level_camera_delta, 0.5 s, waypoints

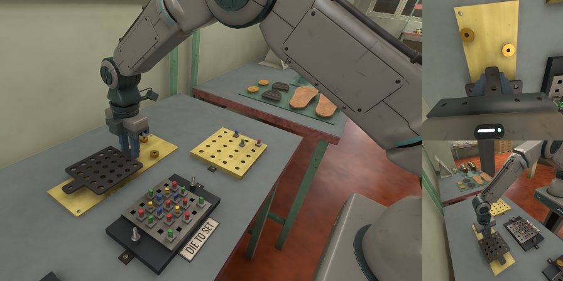R -189 409 533, 0 100 0, 84 0 -54, 29. Base. Camera 448, 5 55 83, 100 -9 0

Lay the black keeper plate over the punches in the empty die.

R503475499500500500490 B500500500
